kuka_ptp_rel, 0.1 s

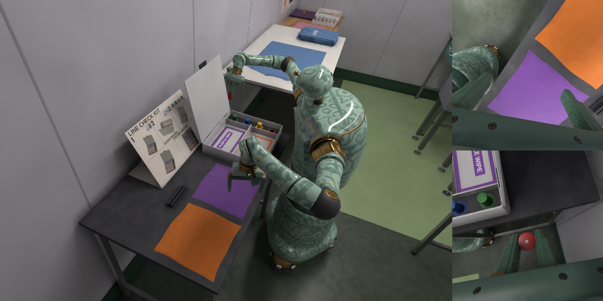R joints 141 83 -123 91 -87 92 -90, 512 -451 919, 21 45 -87, 92 -40 2, 23. L joints 143 72 -113 120 147 -119 -3, 437 342 957, -2 0 -100, 100 0 -2, 110. Torso joints 186. Base. Camera 534 1038 1765, -1 -75 -66, -100 -4 6

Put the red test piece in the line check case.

R: PTP_REL {A1 1.44, A2 3.98, A3 2.03, A4 2.03, A5 -4.02, A6 5.01, A7 -1.72}
R: GRIP(0.5)
